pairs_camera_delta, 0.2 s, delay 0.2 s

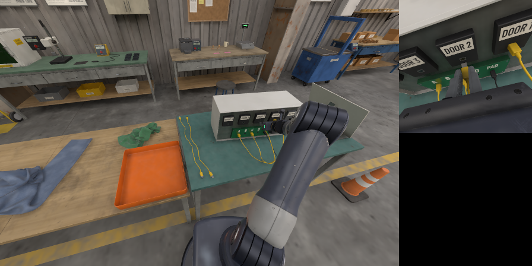R 416 -59 868, -10 -16 98, 99 -10 9, 15. Base. Head 0 45. Camera 760, 0 -71 -70

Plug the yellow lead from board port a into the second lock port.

position x=-3 y=-7 z=+7 rotation rx=-0.1 ry=+0.0 rz=+0.0 grip=-14 | head pan=+0.1 tilt=+0.0
